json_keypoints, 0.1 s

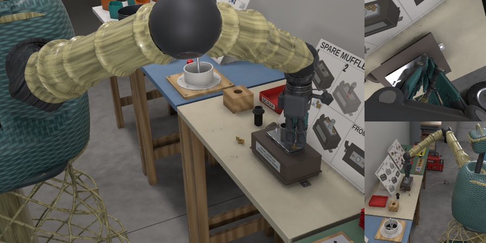R 671 -424 114, 0 0 -100, -74 -67 -1, 3. Base. Camera 44 -1318 812, 28 82 -50, 93 -37 -7
{"arm": {"points": [670.6, -425.0, 233.9, 679.8, -416.6, 114.0, 662.6, -432.3, 113.8]}, "base": [0.0, 0.0, 0.000]}

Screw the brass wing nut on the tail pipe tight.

{"arm": {"points": [669.4, -425.0, 234.4, 679.7, -422.0, 114.4, 660.5, -427.5, 114.3]}}
